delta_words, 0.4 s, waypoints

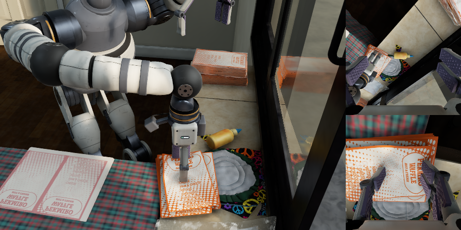R 26 587 576, 0 100 0, -5 0 100, 67. L 74 329 784, 0 100 0, 80 0 60, 120. Camera 615, 0 61 80, 100 -1 0

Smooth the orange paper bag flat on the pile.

R down 6 L right 0
